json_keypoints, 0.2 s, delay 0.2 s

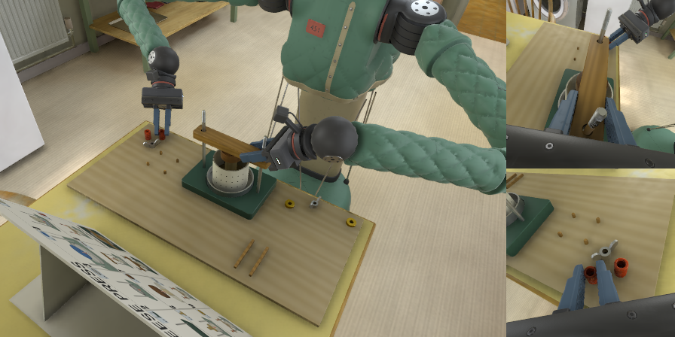R 670 -259 38, 66 45 -60, 57 -82 0, 17. L 717 51 154, 2 -82 -57, -100 -2 0, 36. Base. Camera 1281 327 704, -65 -31 -69, -50 86 9
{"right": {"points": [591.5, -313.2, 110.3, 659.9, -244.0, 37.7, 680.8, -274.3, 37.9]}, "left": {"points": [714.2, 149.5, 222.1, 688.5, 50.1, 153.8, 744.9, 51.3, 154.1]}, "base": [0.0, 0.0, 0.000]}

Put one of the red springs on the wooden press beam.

{"right": {"points": [591.6, -313.2, 109.9, 661.6, -246.4, 37.2, 679.1, -271.8, 37.3]}, "left": {"points": [714.7, 148.2, 222.1, 683.3, 49.6, 152.6, 750.6, 51.1, 152.8]}, "base": [0.0, -0.1, 0.000]}
